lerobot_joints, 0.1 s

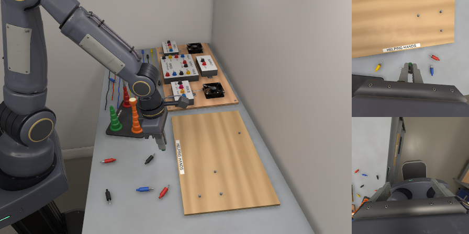R joints -61 23 -9 87 -9 87 55, 304 54 324, 0 0 -100, 0 -100 0, 110. L joints 122 0 56 119 -11 36 -3, 191 528 105, 8 12 -99, 83 -56 0, 10. Torso joints 533. Base. Camera 711 338 671, -70 32 -64, 44 90 -3
{"right_j1.pos": -61.3, "right_j2.pos": 22.7, "right_j3.pos": -8.8, "right_j4.pos": 87.2, "right_j5.pos": -8.6, "right_j6.pos": 86.7, "right_j7.pos": 54.5, "right_grip.pos": 100, "left_j1.pos": 121.6, "left_j2.pos": -0.1, "left_j3.pos": 56.0, "left_j4.pos": 118.5, "left_j5.pos": -11.4, "left_j6.pos": 35.8, "left_j7.pos": -2.8, "left_grip.pos": 9, "t1.pos": 533.3, "forward.pos": 0.0, "left.pos": 0.0, "turn_left.pos": 0.0}

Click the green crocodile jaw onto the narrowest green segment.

{"right_j1.pos": -61.4, "right_j2.pos": 22.7, "right_j3.pos": -8.8, "right_j4.pos": 87.1, "right_j5.pos": -8.6, "right_j6.pos": 86.7, "right_j7.pos": 54.6, "right_grip.pos": 100, "left_j1.pos": 109.8, "left_j2.pos": -9.0, "left_j3.pos": 31.3, "left_j4.pos": 123.8, "left_j5.pos": 5.9, "left_j6.pos": 37.1, "left_j7.pos": -26.7, "left_grip.pos": 0, "t1.pos": 532.8, "forward.pos": 0.0, "left.pos": 0.1, "turn_left.pos": 0.0}
